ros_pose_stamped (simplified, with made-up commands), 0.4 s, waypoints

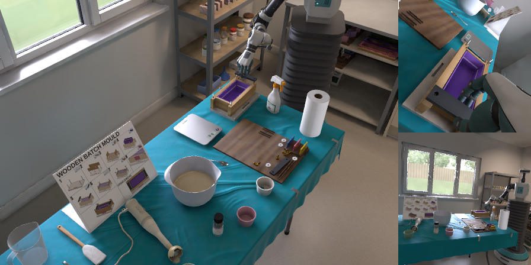R 390 -374 128, 0 0 -100, 92 -39 0, 23, tips 15 28 124, 24 66 125, 6 66 125, -10 43 56, -22 42 51. Base. Camera 2351 -213 1434, -72 -16 -67, -22 98 0
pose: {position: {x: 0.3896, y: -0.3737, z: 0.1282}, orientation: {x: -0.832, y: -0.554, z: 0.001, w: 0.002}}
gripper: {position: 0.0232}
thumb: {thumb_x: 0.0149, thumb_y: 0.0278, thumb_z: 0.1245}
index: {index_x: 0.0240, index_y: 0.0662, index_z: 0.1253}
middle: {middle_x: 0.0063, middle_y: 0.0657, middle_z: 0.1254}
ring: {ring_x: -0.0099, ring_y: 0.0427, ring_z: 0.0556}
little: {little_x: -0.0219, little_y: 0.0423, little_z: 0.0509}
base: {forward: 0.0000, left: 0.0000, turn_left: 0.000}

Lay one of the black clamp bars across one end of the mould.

pose: {position: {x: 0.3899, y: -0.3739, z: 0.1264}, orientation: {x: -0.832, y: -0.554, z: 0.001, w: 0.002}}
gripper: {position: 0.0086}
thumb: {thumb_x: 0.0160, thumb_y: 0.0424, thumb_z: 0.1206}
index: {index_x: 0.0234, index_y: 0.0609, index_z: 0.1241}
middle: {middle_x: 0.0056, middle_y: 0.0573, middle_z: 0.1225}
ring: {ring_x: -0.0099, ring_y: 0.0429, ring_z: 0.0553}
little: {little_x: -0.0214, little_y: 0.0418, little_z: 0.0512}
base: {forward: 0.0001, left: 0.0000, turn_left: 0.000}
